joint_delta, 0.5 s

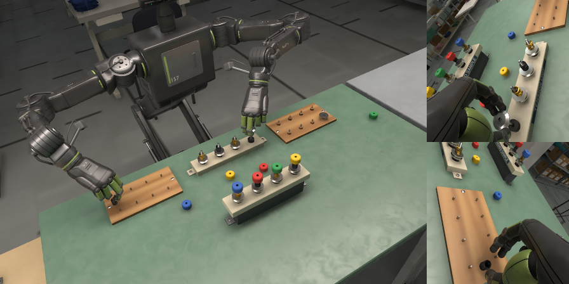R joints 61 86 -47 92 109 -73 -34, 435 -454 59, -1 0 -100, 78 62 -1, 25, tips 15 27 124, 24 67 126, 6 67 125, -10 40 66, -22 39 60. L joints 101 33 -89 103 87 -59 22, 487 14 79, 1 -1 -100, -62 78 -2, 25, tips 15 -26 124, 24 -65 125, 6 -66 125, -10 -43 56, -22 -42 51. Torso joints 277. Base. Camera 1113 -468 743, -65 35 -67, 55 83 -10

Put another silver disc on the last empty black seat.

R500500500500500500500501t500500500i500500500m500500500r500500499l501500499 L487502494505484510504485t502482495i498510497m500507498r499500501l500500500 B500500500
